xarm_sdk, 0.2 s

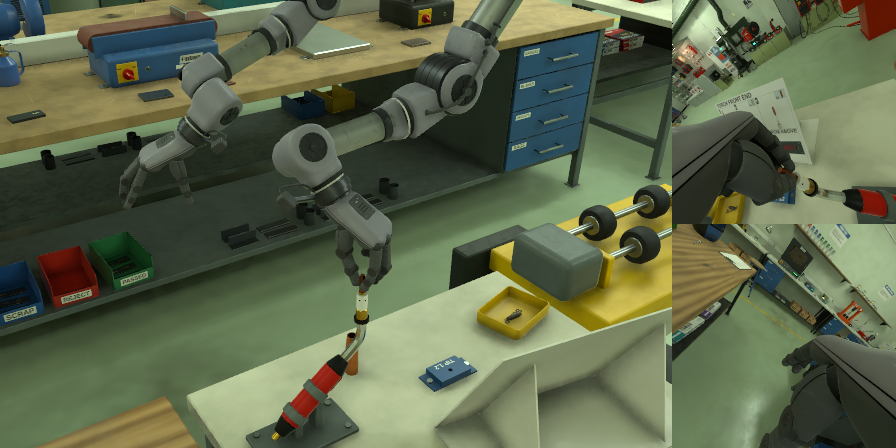R 705 -47 1014, 13 -7 -99, 98 -15 14, 96, tips 15 -12 123, 26 105 124, 5 106 125, -16 106 122, -40 102 103. L 508 400 1031, 0 0 -100, 58 -82 0, 0, tips 15 -39 124, 21 -56 126, 5 -52 124, -11 -40 63, -27 -38 57. Camera 1009 1249 1685, -41 -77 -49, -88 47 0
right.set_servo_cartesian([704.9, -47.4, 1014.1, 171.7, 3.0, 80.7])
right.set_gripper_position(850)
right.move_thumb(15.0, -12.0, 123.1)
right.move_index(25.9, 105.4, 124.4)
right.move_middle(5.0, 106.3, 125.3)
right.move_ring(-16.1, 106.2, 121.7)
right.move_little(-39.7, 102.0, 103.2)
left.set_servo_cartesian([508.2, 399.7, 1031.0, 179.8, 0.2, 35.1])
left.set_gripper_position(0)
left.move_thumb(14.8, -38.8, 124.0)
left.move_index(21.2, -55.6, 125.7)
left.move_middle(5.0, -52.1, 124.3)
left.move_ring(-11.4, -40.0, 63.3)
left.move_little(-27.1, -37.8, 57.4)

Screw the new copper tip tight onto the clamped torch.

right.set_servo_cartesian([704.6, -46.9, 1013.9, 171.6, 3.0, 80.7])
left.set_servo_cartesian([506.7, 400.1, 1030.0, 179.8, 0.2, 6.6])
left.move_thumb(17.8, -60.8, 115.0)
left.move_index(20.2, -41.6, 119.7)
left.move_middle(5.0, -43.1, 119.3)
left.move_ring(-11.4, -40.0, 60.3)
left.move_little(-27.1, -37.7, 56.1)
